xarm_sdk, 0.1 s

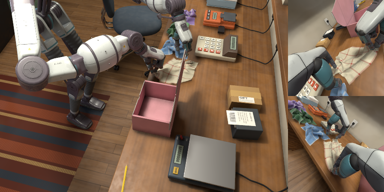R 626 -77 799, 1 0 -100, 81 59 0, 0, tips 21 49 154, 25 67 156, 9 56 78. L 713 98 820, 1 1 -100, -83 55 -1, 27, tips 21 -25 153, 22 -91 155, 8 -54 93. Base. Camera 1005 -1024 1743, -28 60 -75, 91 42 0
right.set_servo_cartesian([625.6, -77.1, 799.0, 179.7, 0.3, 125.8])
right.set_gripper_position(0)
right.move_thumb(20.9, 48.9, 153.6)
right.move_index(24.6, 66.7, 155.6)
right.move_middle(8.8, 56.1, 78.3)
left.set_servo_cartesian([712.6, 98.2, 820.2, -179.5, 0.7, -123.5])
left.set_gripper_position(196)
left.move_thumb(21.5, -24.7, 153.2)
left.move_index(22.1, -90.7, 154.9)
left.move_middle(8.5, -54.3, 93.2)
base.move(0.0, 0.0, 0.0)

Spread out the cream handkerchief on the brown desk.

right.set_servo_cartesian([625.6, -77.3, 798.9, 179.7, 0.3, 125.8])
right.move_thumb(22.1, 62.9, 148.8)
right.move_index(26.5, 52.6, 150.7)
right.move_middle(8.8, 56.1, 78.2)
left.set_servo_cartesian([698.0, 91.3, 810.2, -179.7, 0.3, -131.0])
left.move_thumb(21.6, -24.5, 153.2)
left.move_index(22.0, -90.9, 154.9)
left.move_middle(8.4, -54.5, 93.7)
base.move(0.0, -0.1, 0.0)
